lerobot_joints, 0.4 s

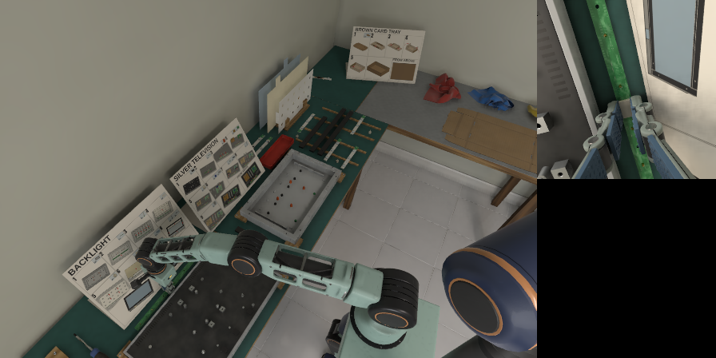R joints -5 83 7 37 -9 58 -72, 717 84 13, 4 -1 -100, 99 -13 4, 13. Torso joints 445. Base. Camera 177 403 1226, 26 -59 -76, -91 -40 0
{"j1.pos": -5.0, "j2.pos": 83.2, "j3.pos": 7.1, "j4.pos": 37.2, "j5.pos": -9.1, "j6.pos": 57.8, "j7.pos": -72.3, "grip.pos": 10, "t1.pos": 444.8, "forward.pos": 0.0, "left.pos": 0.0, "turn_left.pos": 0.0}

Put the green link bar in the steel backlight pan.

{"j1.pos": -4.8, "j2.pos": 80.5, "j3.pos": 7.1, "j4.pos": 40.3, "j5.pos": -9.1, "j6.pos": 57.3, "j7.pos": -72.2, "grip.pos": 0, "t1.pos": 445.0, "forward.pos": 0.0, "left.pos": 0.0, "turn_left.pos": 0.0}
